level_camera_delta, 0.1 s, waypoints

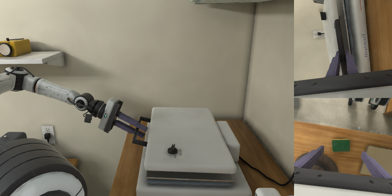R -84 373 142, 0 100 0, 6 0 100, 128. L -25 419 845, 88 40 -24, -41 91 3, 18. Camera 535, -1 32 95, 100 2 0

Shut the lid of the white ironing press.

R501500500500500500500 L501510500500500500482
